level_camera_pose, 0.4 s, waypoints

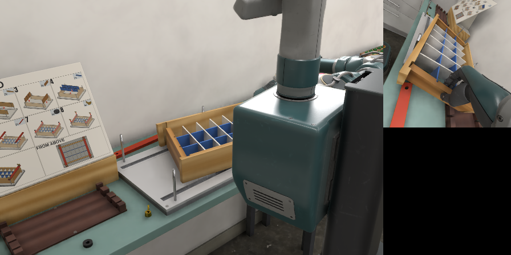R 246 589 1287, -2 100 3, -97 -1 -25, 12, tips 15 33 125, 21 59 126, 4 60 125, -10 40 66, -22 39 60. Base. Camera 660, -1 43 90, 100 3 0
R561647572498600503403499475012t500500500i500500500m500500500r500500500l500500500 B500500500

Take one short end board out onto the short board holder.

R562647572498600503403499475000t502517494i500489496m500496498r500500499l501500500
